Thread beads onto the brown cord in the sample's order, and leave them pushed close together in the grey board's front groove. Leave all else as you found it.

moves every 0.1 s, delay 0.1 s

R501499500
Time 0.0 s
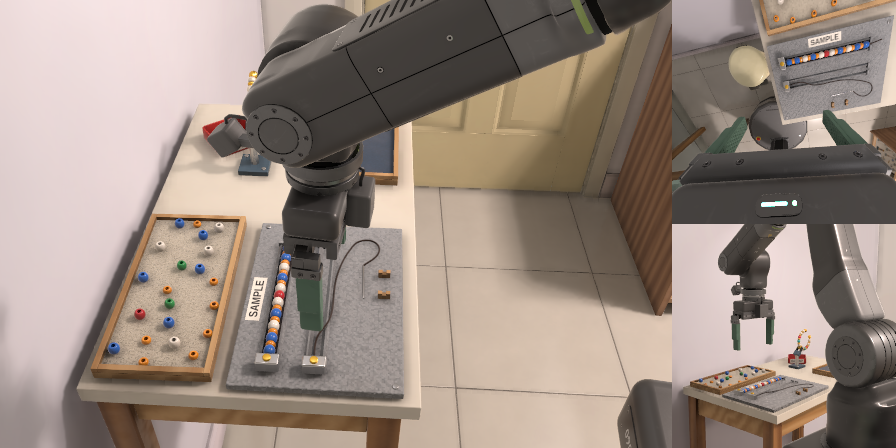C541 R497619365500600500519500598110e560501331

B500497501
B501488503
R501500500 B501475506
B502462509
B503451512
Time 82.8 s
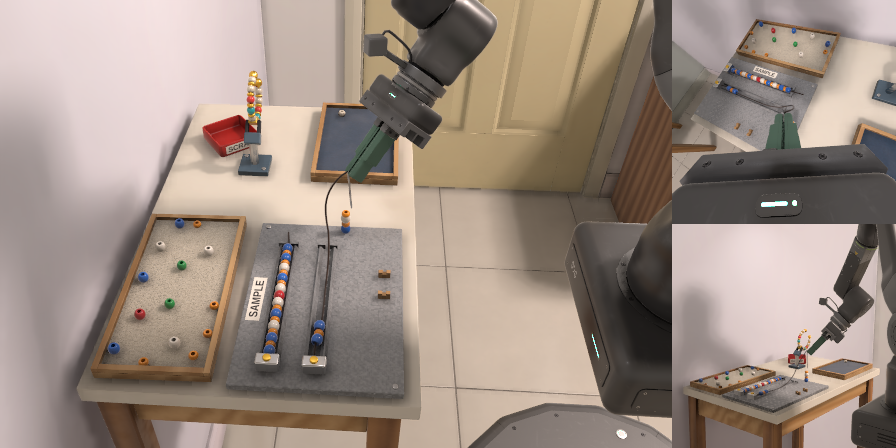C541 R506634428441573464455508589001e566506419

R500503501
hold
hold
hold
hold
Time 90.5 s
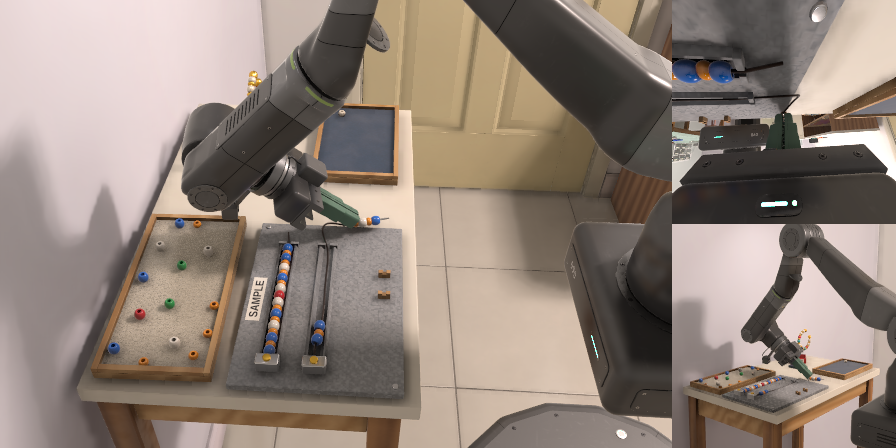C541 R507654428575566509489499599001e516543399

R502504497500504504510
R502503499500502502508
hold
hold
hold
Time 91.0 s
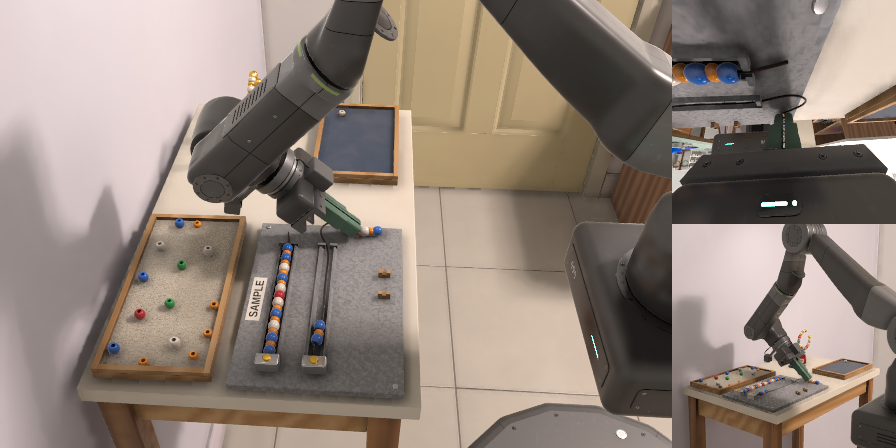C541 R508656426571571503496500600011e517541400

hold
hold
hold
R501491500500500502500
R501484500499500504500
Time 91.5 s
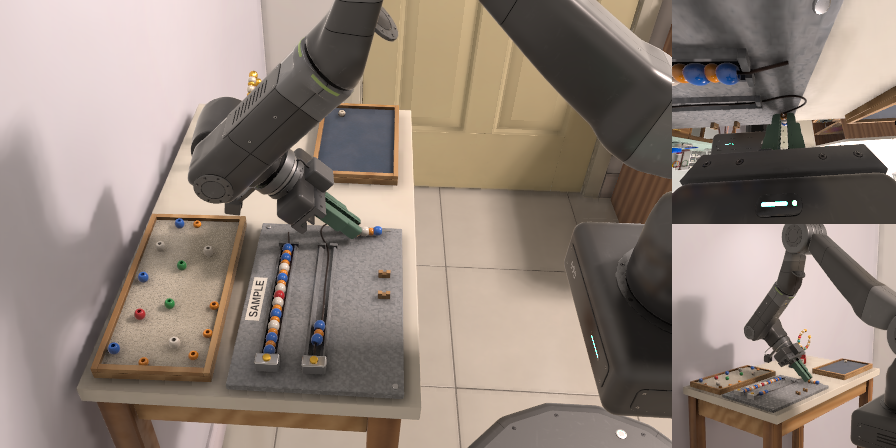C541 R508656426571571503496500600009e517541400

R503486500499500512500
R504493500499500520500
R504496499499500524500
R504497499499500525500
R503498500499499526500
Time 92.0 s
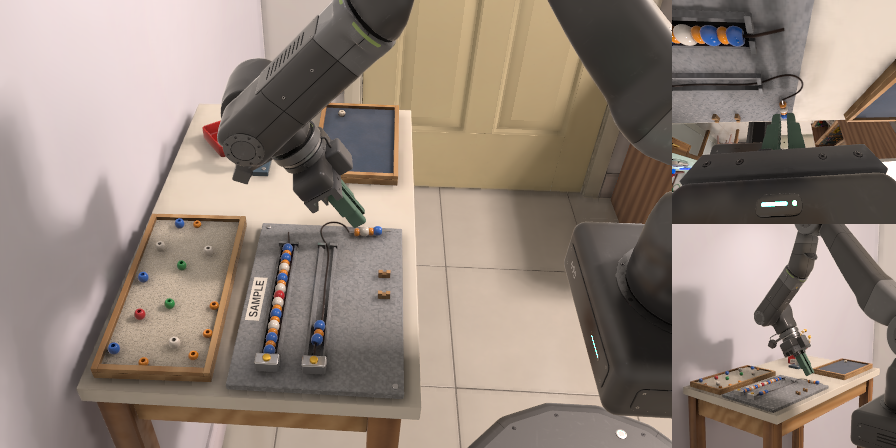C541 R509651426550586502496500600009e529527399

R503498500498499526500
R503498500498500524500
R502498500499500521500
R502498500500500515500
R501499500500500509500
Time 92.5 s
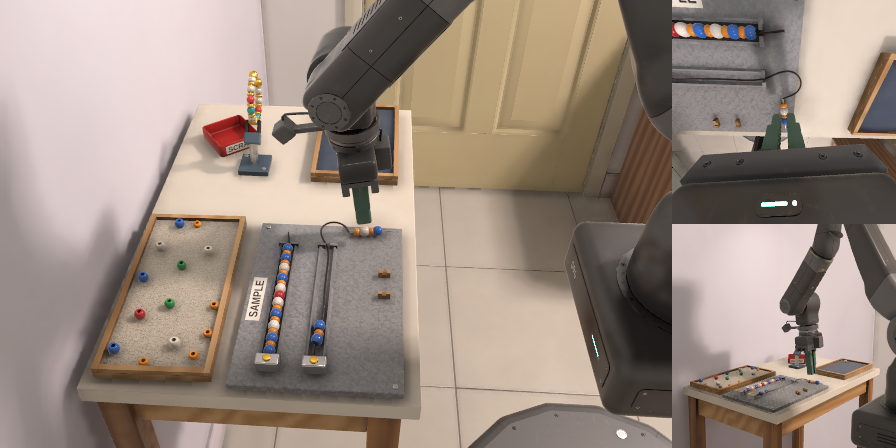C541 R510651426508600500495500600009e545513400

R501499500500500505500
hold
R500499499500500500500
R500500499
hold
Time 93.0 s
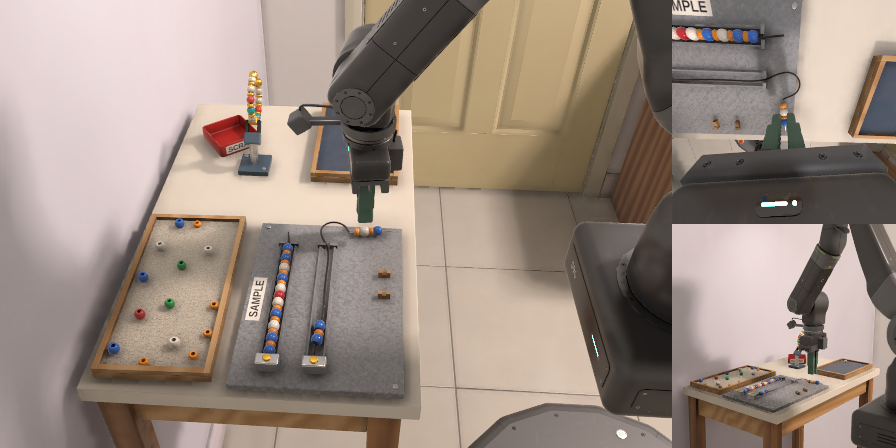C541 R511650426500600501495499600009e548511400

hold
hold
R510502500
R518505501
R524509501499500500500
R523513501
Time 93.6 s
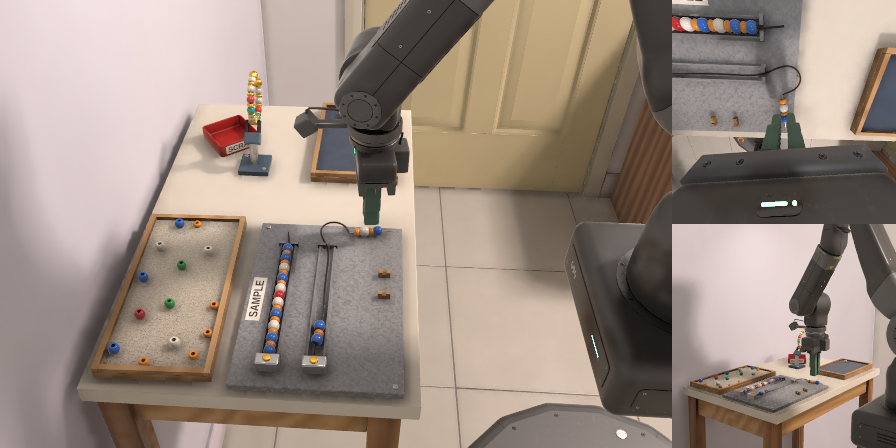C541 R514652426500600501495499600009e548511401

R514515501
R504514500
R500509500
hold
hold
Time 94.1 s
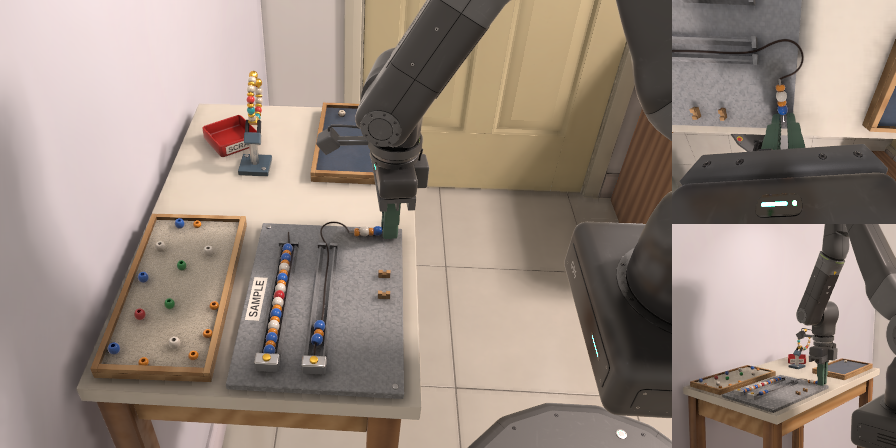C541 R520659427500600500495500600009e544514403

R500499499500500500491
hold
hold
hold
hold
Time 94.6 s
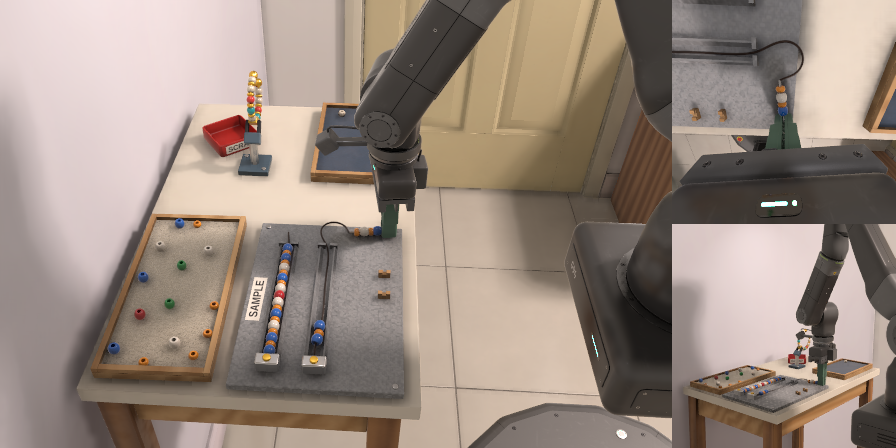C541 R519659427500600500495500600001e544514403

hold
R501489500
R501476500501499499500
R500463502504493495500
R497456503507487489500
R495455504509483485500
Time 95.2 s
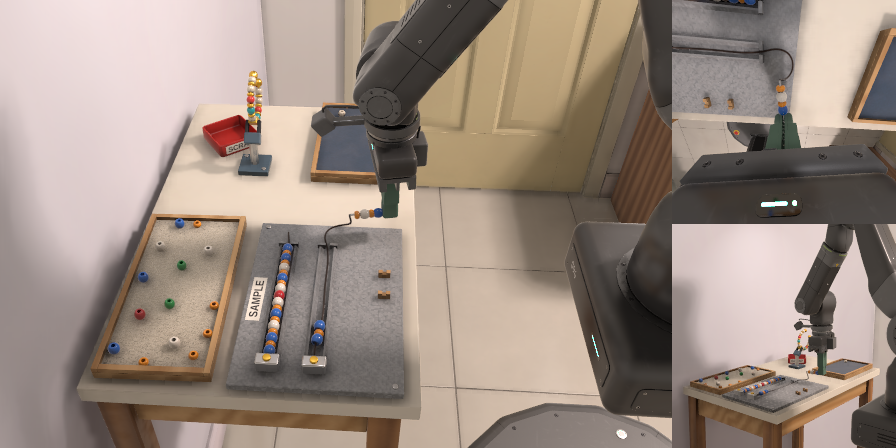C541 R519647427505600503488497599001e551509400

R494457504510481483500
R492458504510480482500
R491458504511480482500
R490458503511480482500
R489458502511480482500
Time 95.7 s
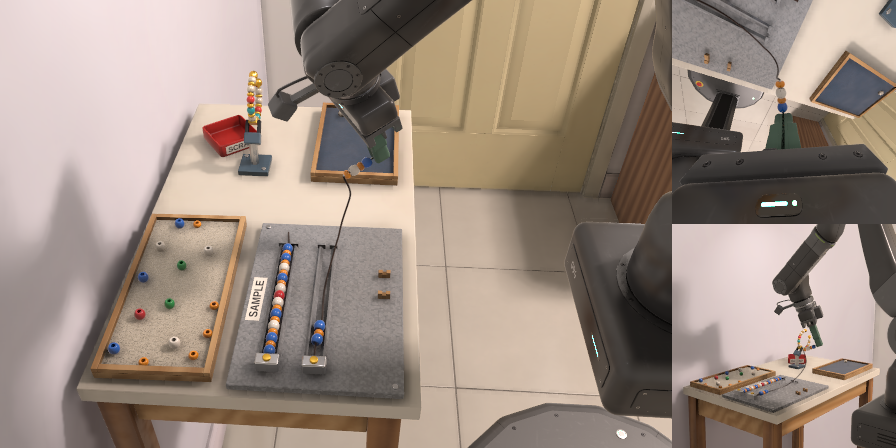C541 R515624430530591527453489587001e557505392

R488459501510480482500
R487460500510480482500
R487462499510480483500
R488466498510482485500
R491475498507487488500
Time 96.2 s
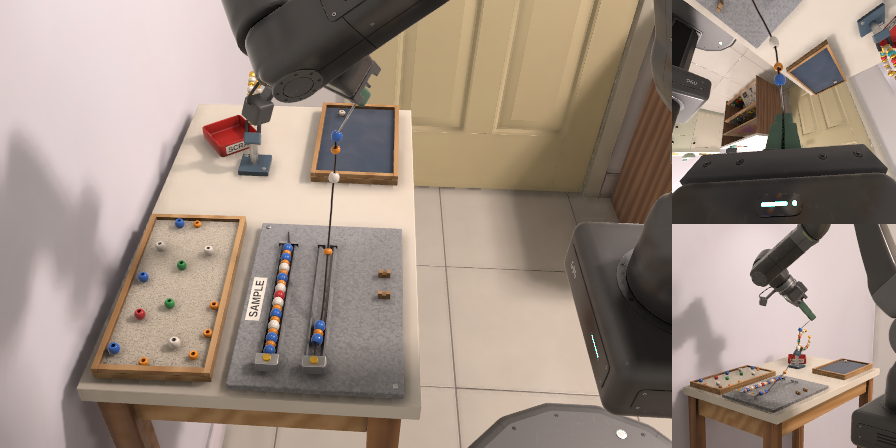C541 R508603430541572556422495563001e556505385

R495485499504492492500
R498493500502496496500
R500499501501499499500
R503509506499504502500
R505518512496509504500
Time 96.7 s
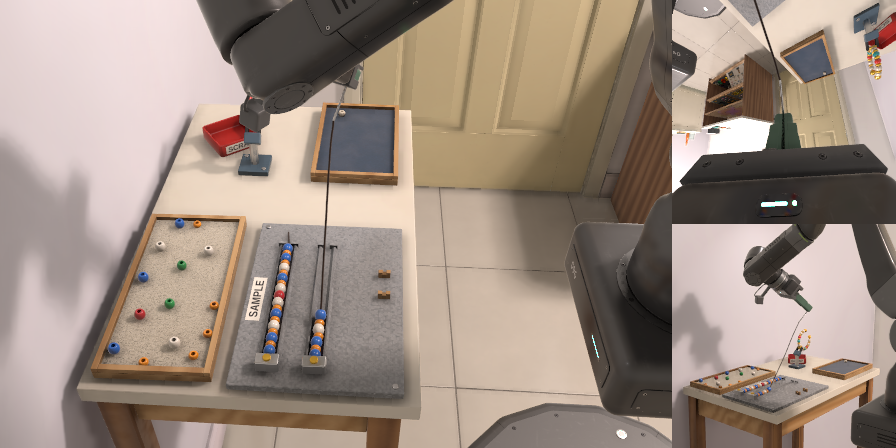C541 R505598430542565564416500555001e554506383

R507530519493514506500
R508539523491519508500
R508543522490521510500
R508543518491521511500
R508542513492521512500
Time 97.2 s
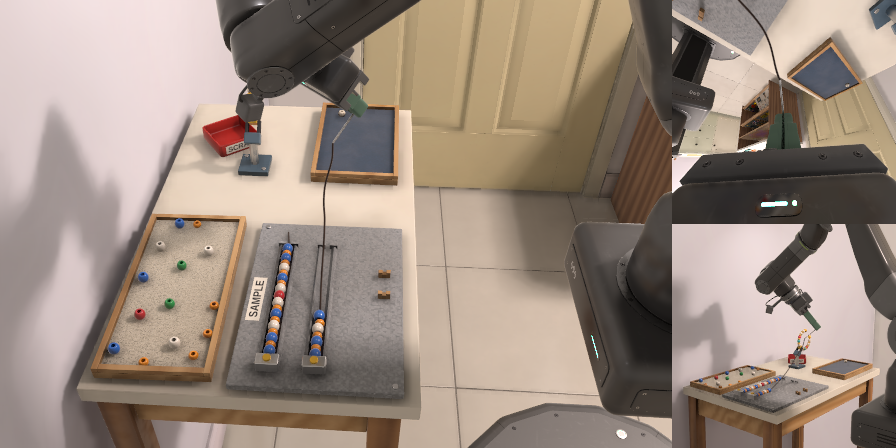C541 R509617440548579539437499578001e547510392

R508541508493521512500
R507538503494521511500
R507535499496522509500
R506531495497523508500
R506527491498524506500
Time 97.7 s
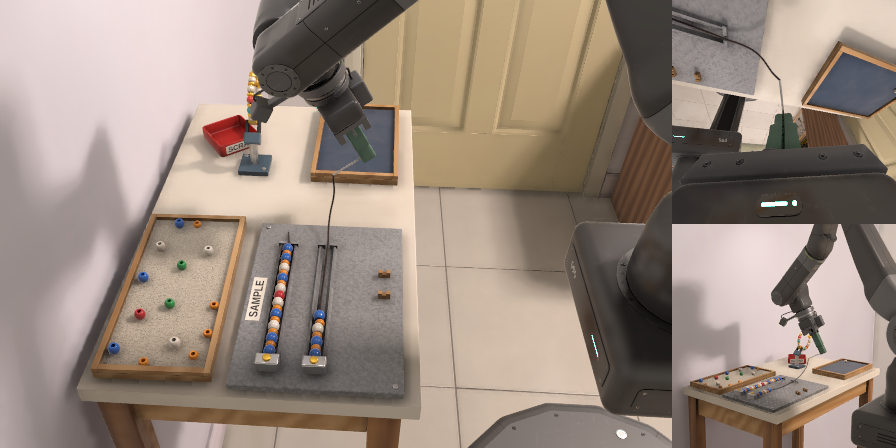C541 R512638442542590512473499596001e541516403

R505524488499525505500
R504522487500525504500
R504518485500525504500
R505514483500525503500
R505508481500525502500
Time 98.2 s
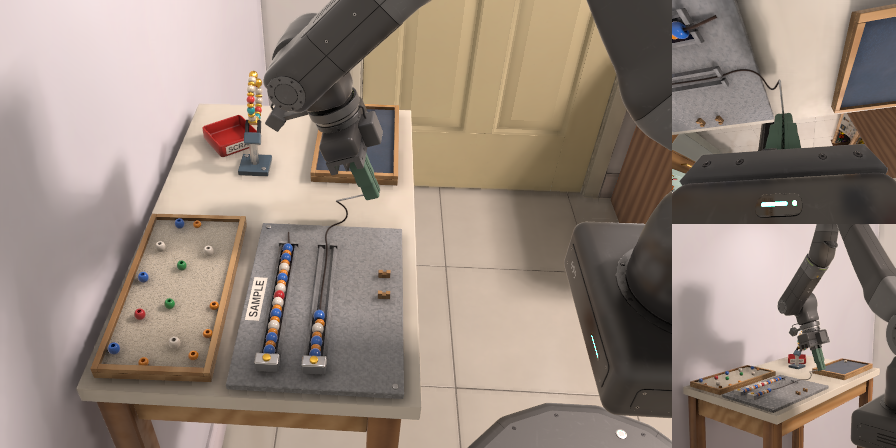C541 R514650436535593493519500598001e538520408

R504504480500525502500
R503502479501525501500
R503501479501524501500
R502500479500524501500
R502500479500525501500
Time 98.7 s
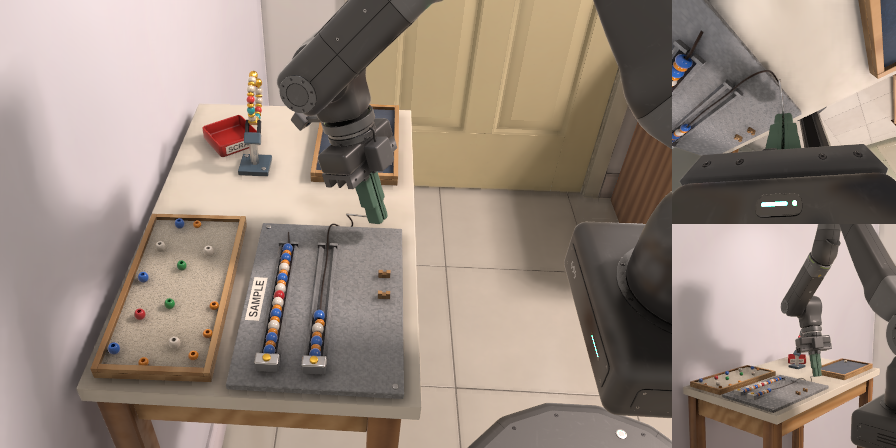C541 R516652425527594480561499579001e539519407

R500501480501525501500
R499501480501525501500
R497501479502525501500
R496502478504525501500
R493503477505524502500
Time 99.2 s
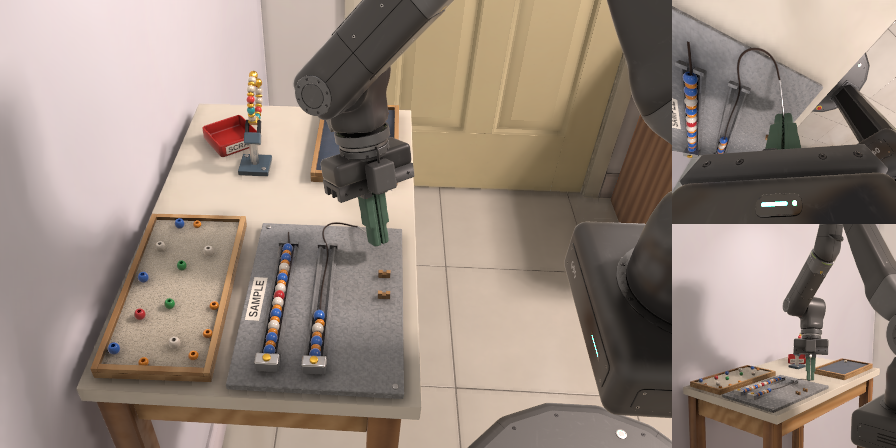C541 R515653414514595473590499543001e542516404

R492503477506524502500
R492503477506524501500
R491503478506524501500
R491503480506524502500
R492504482507522501500
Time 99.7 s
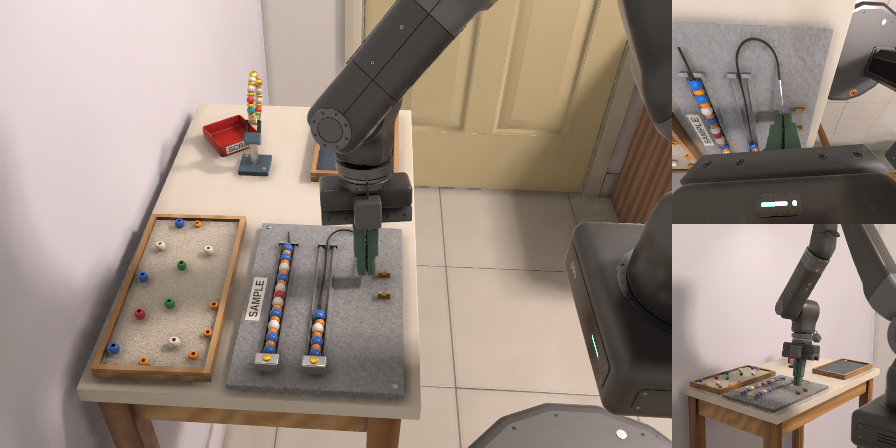C541 R510655403501598481600499500001e543513395

R493506486509518500500
R493508489511514499500
R495507492510509498500
R497505495508505499510
R499503498504503500508
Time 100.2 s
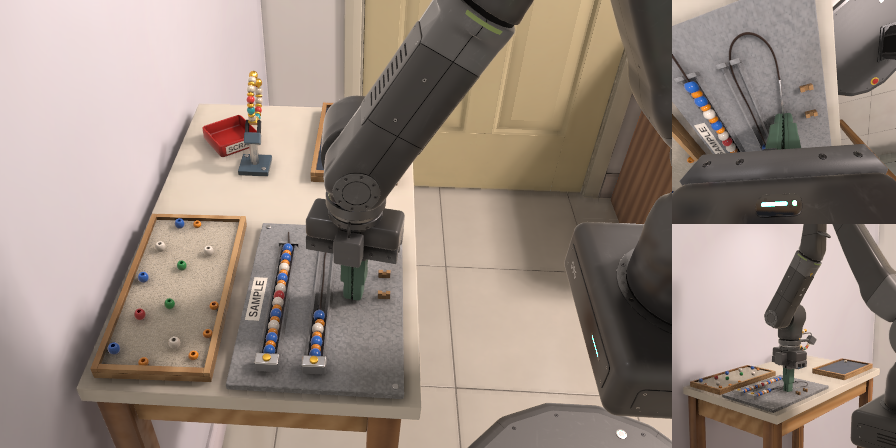C541 R506659396500600497597499474001e541515384

hold
hold
R501500500
R500500500500500500500
hold
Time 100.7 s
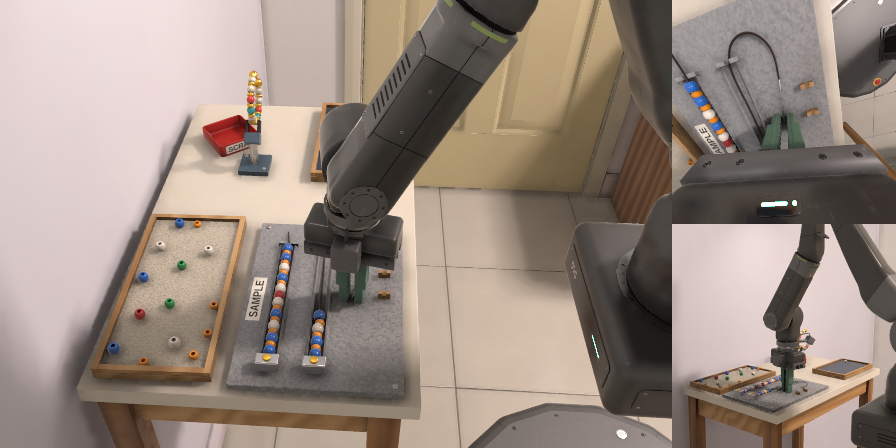C541 R506659396500600500596500472009e540516382

hold
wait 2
R501491500
R499482501
R489477505
R477478509500499500511
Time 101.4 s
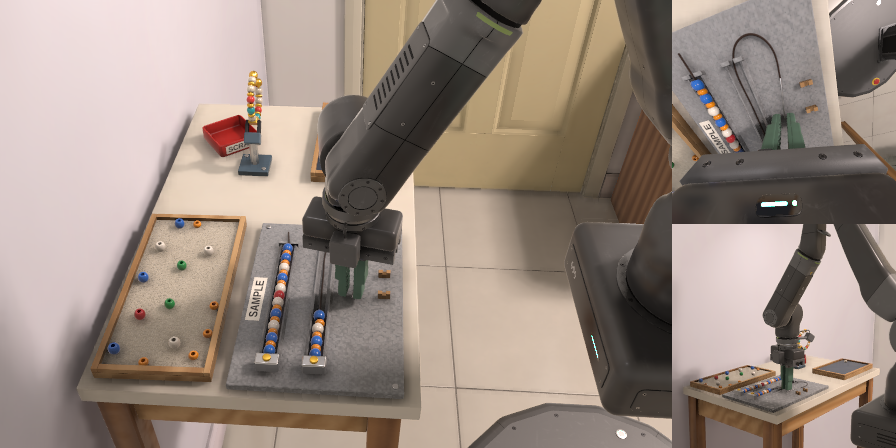C541 R505656396500600500596500472009e543513382

R465486512
R458495515500498500500
R454500517
R453500516500499500500
R454499516500499500500
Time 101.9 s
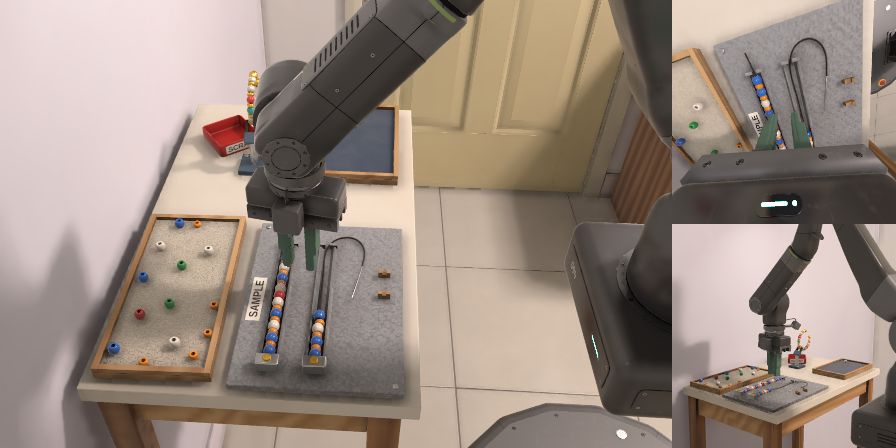C541 R486650403500600500597500474020e539516386

R455499516500498501500
R455499516
R457500515500499501500
R467503514500499500500
R480507512
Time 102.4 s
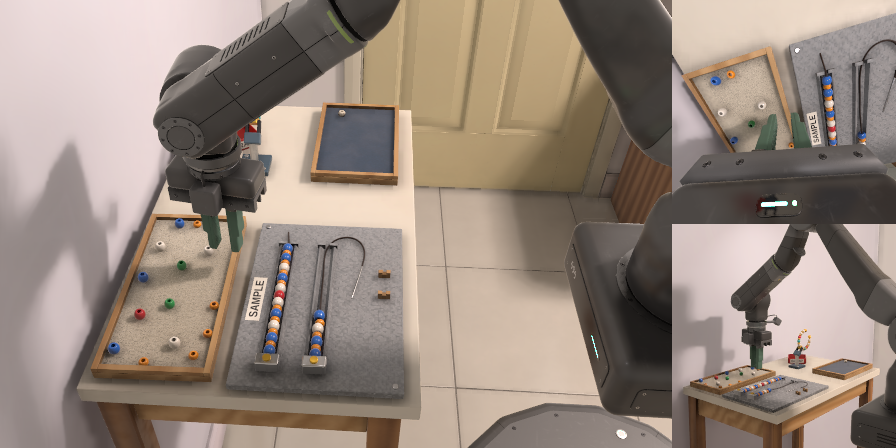C541 R462650412500600499597500476020e527528391

R492510509
R499511507
R501507504
hold
hold
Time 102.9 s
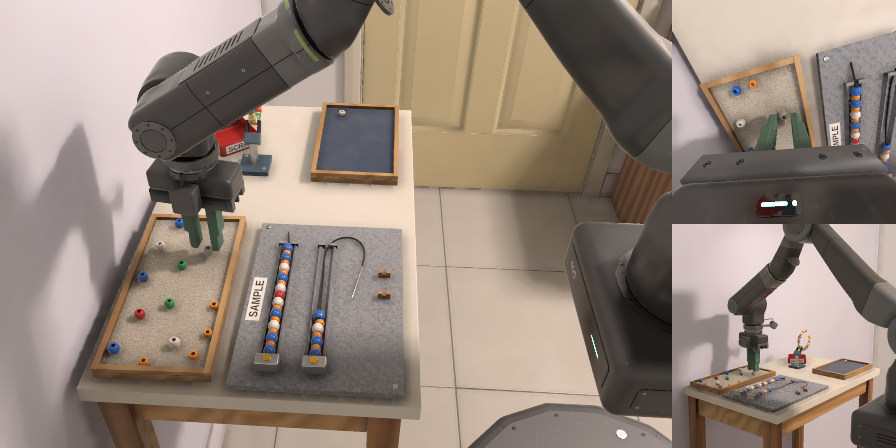C541 R456654416500600499597499477020e522534394

hold
R501503500
R501506499
R501507499501499501500
R500506499
R501504500500500500500
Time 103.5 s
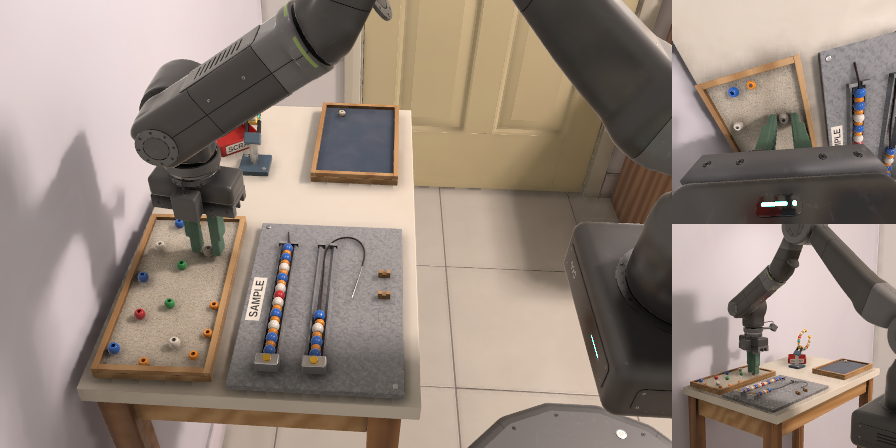C541 R456657416500600500597500477020e521535394

R501501500
hold
R501499500500500500490
hold
hold
hold
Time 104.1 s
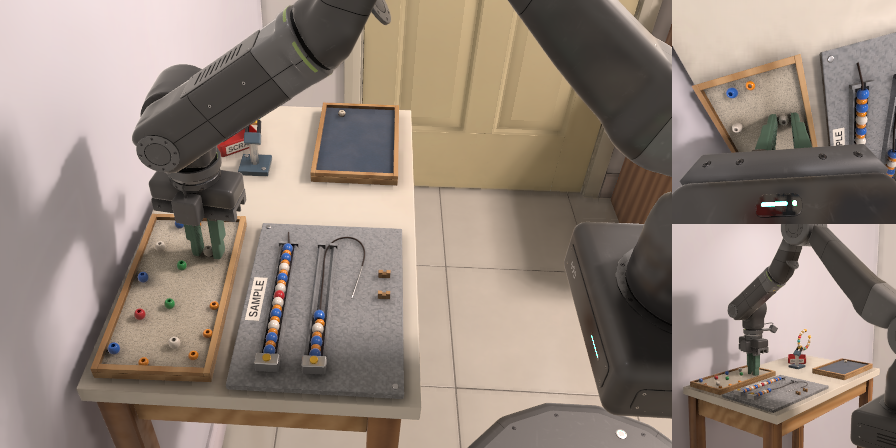C541 R456658416500600500597500478014e520536394

hold
R501499499500500500496
hold
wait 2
R502489501
R506480502500498501500
